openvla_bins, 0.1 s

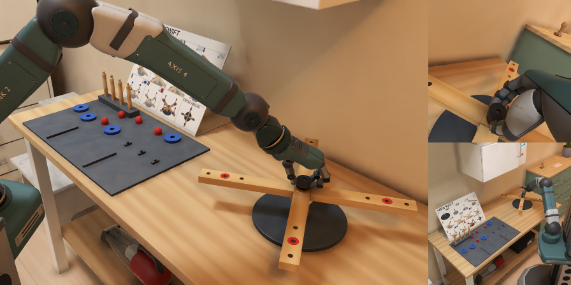R 199 81 959, 10 65 75, 96 15 -25, 23, tips 8 29 123, 24 65 125, 7 70 125. Base. Camera 655, 1 -87 -49

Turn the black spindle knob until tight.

127 128 128 140 142 128 23 129 128 128 128 128 128 128 126 128 128 128 128
